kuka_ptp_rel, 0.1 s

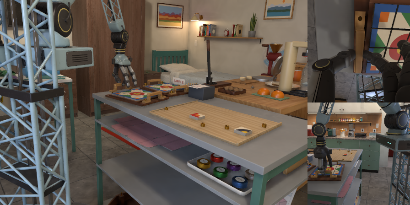R joints -15 40 -9 120 10 22 100, 606 65 78, -1 -4 -100, -19 -98 4, 12, tips 0 -18 175, 30 94 176, 0 17 177, -30 95 177. Torso joints 658. Camera -655 -899 373, 84 48 -26, 50 -86 3

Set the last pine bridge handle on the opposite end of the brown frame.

PTP_REL {A1 0.09, A2 0.36, A3 0.09, A4 -0.09, A5 0.08, A6 -0.27, A7 -0.08}
GRIP(0.3)
